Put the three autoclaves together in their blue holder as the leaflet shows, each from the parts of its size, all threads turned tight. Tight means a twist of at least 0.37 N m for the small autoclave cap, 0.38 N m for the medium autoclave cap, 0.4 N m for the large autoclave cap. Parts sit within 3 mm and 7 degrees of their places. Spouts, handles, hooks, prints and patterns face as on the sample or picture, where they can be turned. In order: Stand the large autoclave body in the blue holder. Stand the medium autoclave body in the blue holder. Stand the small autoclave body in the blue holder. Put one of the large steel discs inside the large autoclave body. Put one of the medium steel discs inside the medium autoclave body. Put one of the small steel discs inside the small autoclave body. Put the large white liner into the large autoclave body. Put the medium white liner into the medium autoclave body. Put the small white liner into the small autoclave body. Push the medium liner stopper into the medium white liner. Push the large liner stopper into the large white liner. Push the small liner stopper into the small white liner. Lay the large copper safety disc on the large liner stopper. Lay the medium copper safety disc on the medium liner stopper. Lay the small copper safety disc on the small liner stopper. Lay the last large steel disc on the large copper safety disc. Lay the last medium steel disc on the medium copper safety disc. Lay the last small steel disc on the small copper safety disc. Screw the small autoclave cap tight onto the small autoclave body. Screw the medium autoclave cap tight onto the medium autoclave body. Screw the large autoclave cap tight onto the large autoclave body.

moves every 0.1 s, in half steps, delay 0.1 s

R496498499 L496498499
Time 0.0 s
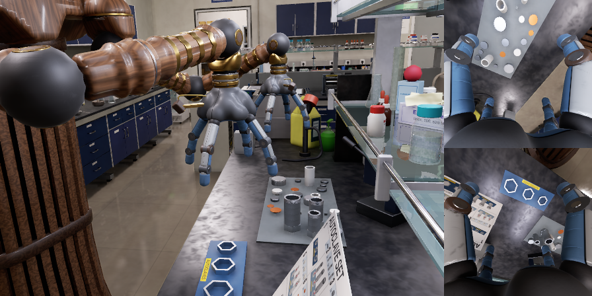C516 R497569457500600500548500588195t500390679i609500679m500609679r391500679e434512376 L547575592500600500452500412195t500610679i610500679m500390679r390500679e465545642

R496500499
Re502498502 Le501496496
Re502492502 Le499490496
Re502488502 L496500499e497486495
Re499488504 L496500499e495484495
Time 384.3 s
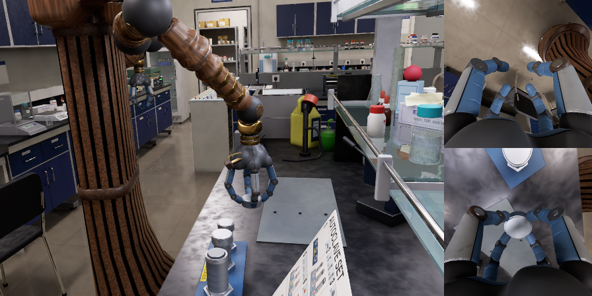C516 R513618515500600501484499599054t500464678i537500677m500538678r463500678e451478464 L378581789500600500592500461059t500540679i539500678m500461678r461500678e323551711

R466478403497472500500e414478484
R464476402498472501500e410486487
R463478403500470500500e426474495
R464478405500470500500e440468500
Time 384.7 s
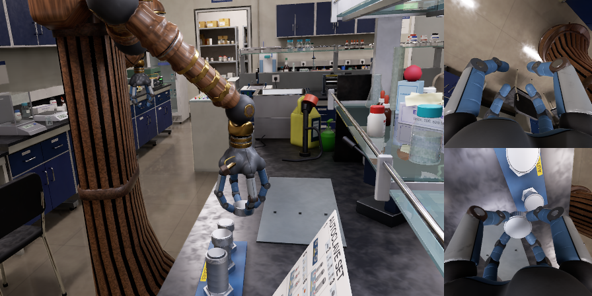C516 R504613490500600500460500592054t500464678i536501677m500538678r462500678e433473462 L378581789500600500592500461059t500540679i539500678m500461678r461500678e323551711

R466480403498472501500e446476501
R467482405500472500500e450482503
R467482405500470500500e450486503
R466482403497470500500e452492503
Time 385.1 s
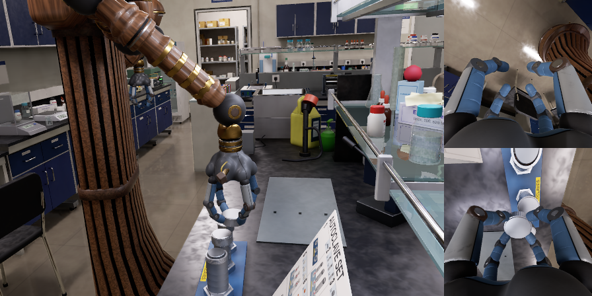C516 R497610471500600501443499582054t500464678i536501677m500538678r462500678e421468462 L378582789500600500592500461059t500540679i539500678m500461678r461500678e323551711

R466484408497472500500e457498502
R468484417500472500500e461504501
R473488430500476500500e468506501
R479494446497484500500e476508501
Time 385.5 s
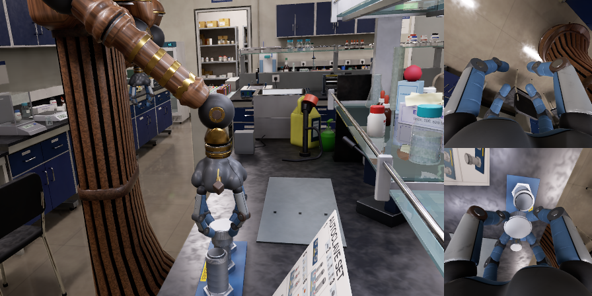C516 R490607451500600501427499568054t500464678i536501677m500538678r462500678e412469463 L377581789500600500592500461059t500540679i539500678m500461678r461500678e323551711

R489500466497492500500e492510499
R495504484e499508498
R499504496e502506499
Re500502500
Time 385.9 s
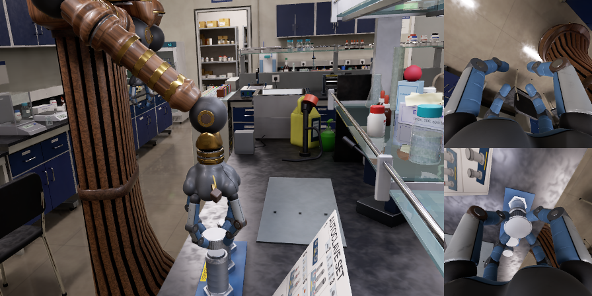C516 R487609444500600500423500564054t500464678i536501677m500538678r462500678e410471463 L377581789500600500592500461059t500540679i539500678m500461678r461500678e323551711

hold
hold
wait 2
R501496504
R503496508
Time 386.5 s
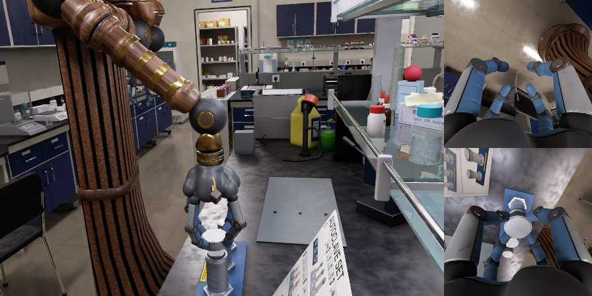C516 R487609444500600500423500564054t500464678i536501677m500538678r462500678e410471463 L377581789500600500592500461059t500540679i539500678m500461678r461500678e323551711

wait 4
Ri462500479r540500477
hold
hold
R501504502
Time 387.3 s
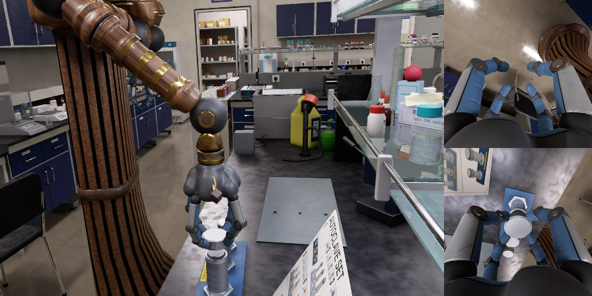C516 R488608444500600500423500564054t500464678i536500677m500538678r462500678e410471463 L377581789500600500592500461059t500540679i539500678m500461678r461500678e323551711

R500512500
R500520500
R501520502e512516496
R501516502e508514497
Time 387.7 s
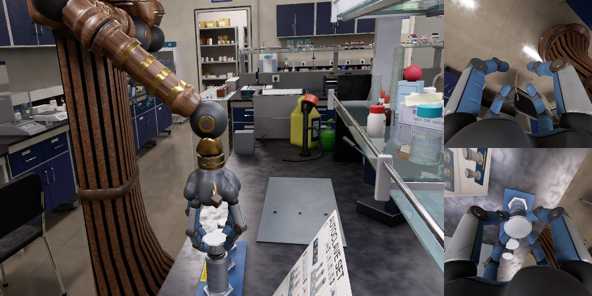C516 R488613444500600500423500564054t500464678i537500677m500538678r462500678e412474462 L377581789500600500592500461059t500540679i539500678m500461678r461500678e323551711

R501512502e503510498
R500510503e506510498
R500506503e502508499
R500506503e502508499
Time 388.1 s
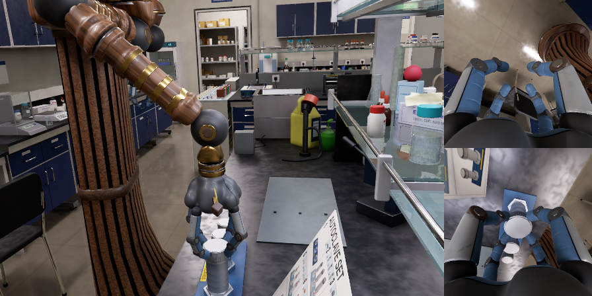C516 R488616444500600500423500564054t500464678i537500677m500538678r462500678e412476461 L377582789500600500592500461059t500540679i539500678m500461678r461500678e323551711

R501506502500500500500e502506499
Re504504499
hold
hold
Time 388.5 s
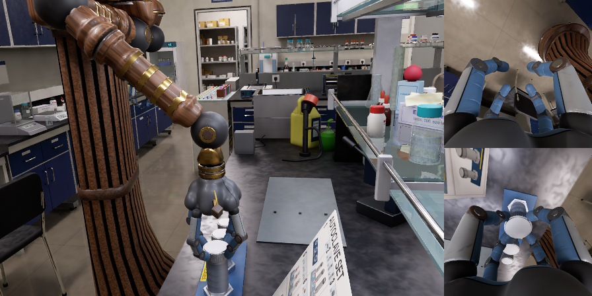C516 R488616444500600500423500564054t500464677i537500677m500538678r462500678e413477461 L377582789500600500592500461059t500540679i539500678m500461678r461500678e323552711

hold
R498504501500516500500
R498504501500536500500e510494500
R500504503500562500500e523482500
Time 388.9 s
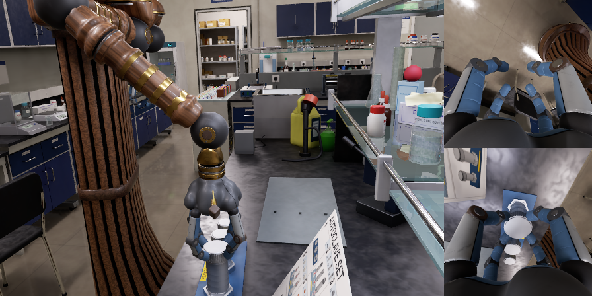C516 R488616444500600500432500573054t500464677i537500677m500538678r462500678e413476461 L377582789500600500592500461059t500540679i539500678m500461678r461500678e323552711

R501504502500584500500
R501504502501594502500e516490501
R501504502501596502500t501527486i462501479r539498478
R501504502498594501500e518488501
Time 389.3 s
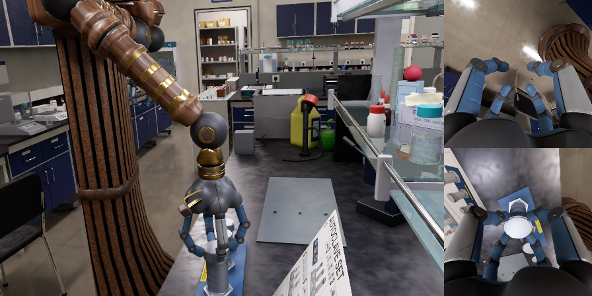C516 R488616444500600500493500600054t500464677i537500677m501538678r463500678e416473462 L377582789500600500592500461059t500540679i539500678m500461678r461500678e323552711

R501504502500594500500e521486502
R501504502500594500500
R501504502500596500500e521490502
R501504502500596500500
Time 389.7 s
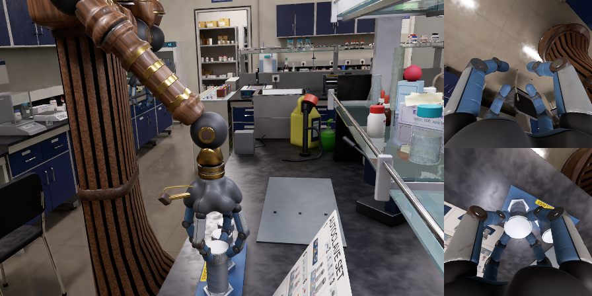C516 R487617444500600500561500579054t500464677i537500677m500538678r463500678e420469462 L377582789500600500592500461059t500540679i539500678m500461678r461500678e323551711

R503504500500596500500e524488502
R503504500500598500500
R502504499500598500500e528486504
R502504499500598500500
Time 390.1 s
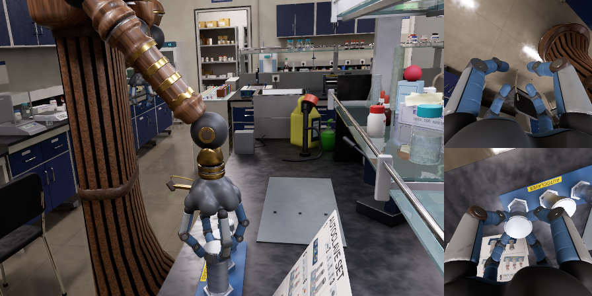C516 R487617444500600500598500518054t500464677i537500677m501538678r463500678e425465463 L377582789500600500592500461059t500540679i539500678m500461678r461500678e323551711

R502504499500598500500e532482506
R502504499500596500500
R502504499500596500500e514496502
R502504499500596500500e504504499
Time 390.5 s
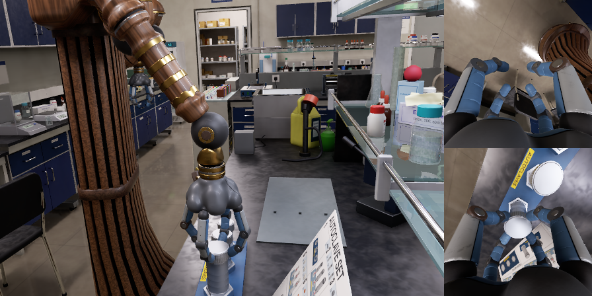C516 R488617444500600500585500447054t500464677i537500677m501538678r463500678e430462464 L378582789500600500592500461059t500540679i539500678m500461678r461500678e323551711

R500504500500594500500e502504499
R499504498500594500500e502504499
R499504498500596500500e499504498
R500504500500596500500e499504498
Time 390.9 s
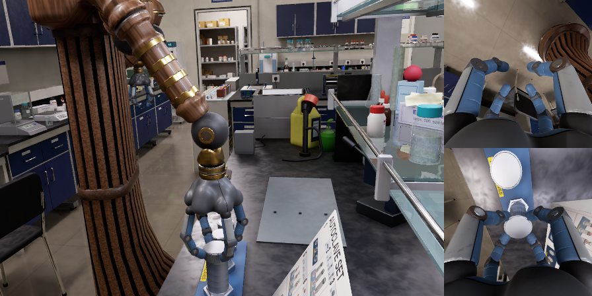C516 R488617445500600501528501404054t500464678i537500677m501538678r463500678e431462464 L377582789500600500592500461059t500540679i539500678m500461678r461500678e323551711

R500504500498594501500t501527486i462503479m498460477r539498478e497502500
R499504498498594501500e500504500
R499504498500594500500e502506499
R499502498500594500500e499504498
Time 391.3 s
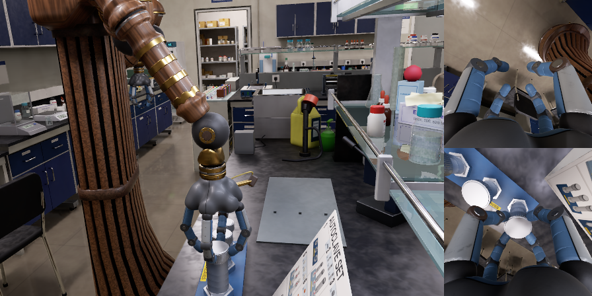C516 R488617444500600501458500409054t500464677i536501677m500538678r462499678e431462464 L377582789500600500592500461059t500540679i539500678m500461678r461500678e323552711

R497502500498596501500e499504498
R497504500498596501500
R498504501500594500500e504504499
R498502501500594500500e496506498
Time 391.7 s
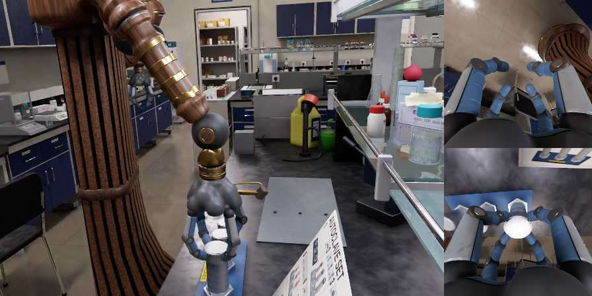C516 R488617444500600501408500460054t500464677i536501677m500538678r462499678e431462464 L378582789500600500592500461059t500540679i539500678m500461678r461500678e323551711

R498502501498580501500e499504498
R498502501498544501500
hold
hold
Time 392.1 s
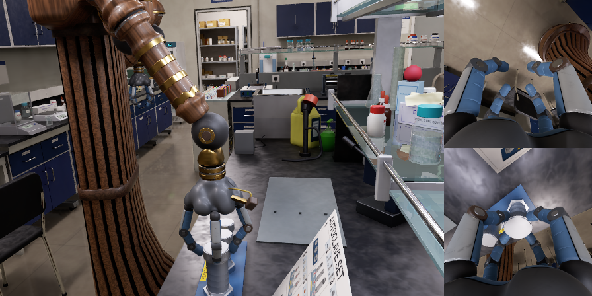C516 R488617444500600500400500496054t500464677i536501677m499538678r462499678e430462464 L378581789500600500592500461059t500540679i539500678m500461678r461500678e323551711

R498502501500496500500t501523488i467501483m500465481r535499482
R497502502500494500500t500510496i486500494m500484494r516499494e485510496
R498500504500494500500t500499500i500500501m500500501r500500501e482514496
R500498503500492500500i501500500m500501500r499500500e482514496
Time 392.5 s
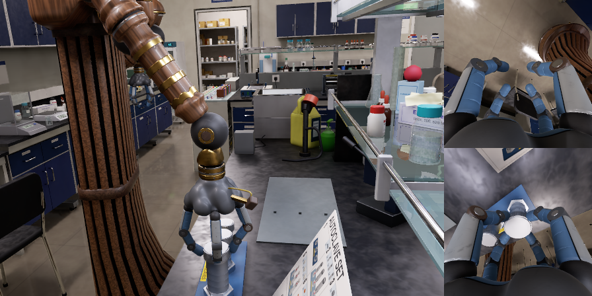C516 R488617444500600500400500493057t500462678i538500678m500539678r461499678e428464464 L378581789500600500592500461059t500540679i539500678m500461678r461500678e323551711

R500498503498480501500t500499500i501501500m500502500r499500500
R498500504498464501500t500499499i501500499m500502499r499501499
R499498506500438500500t500497499i504500499m500504499r497501499e471522494
R500498503500416500500t500493500i508500500m500506500r493501500
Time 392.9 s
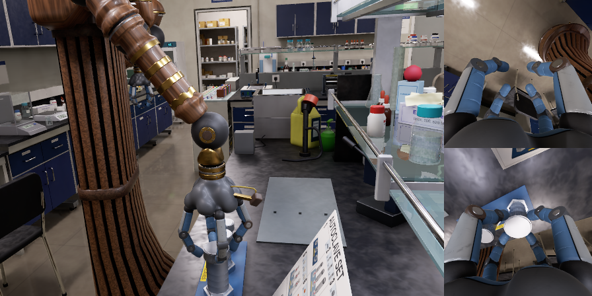C516 R488617444500600500407500464062t500459677i540501678m499541678r459499678e423467463 L378581789500600500592500461059t500540679i539500678m500461678r461500678e323551711

R500498503500406500500t500493501i509499501m501505501
R501498502500404500500t500496501i505499501r496500501e482520496
R501500502500404500500
R501498502500406500500i499500500m500501500e486514498
